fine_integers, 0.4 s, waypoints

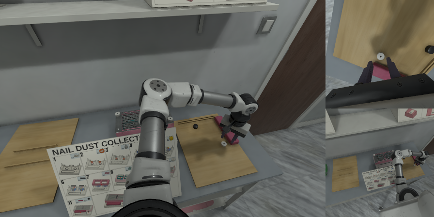R 583 -416 75, -1 1 -100, 76 64 0, 38. Base. Camera 250 -17 673, 70 -15 -70, -21 -98 0
58334,-41596,7522,-13202,-28408,-30,3807,0,0,0

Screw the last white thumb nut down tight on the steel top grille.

58715,-41452,2467,-13100,-28460,-17,3807,8,-8,-3
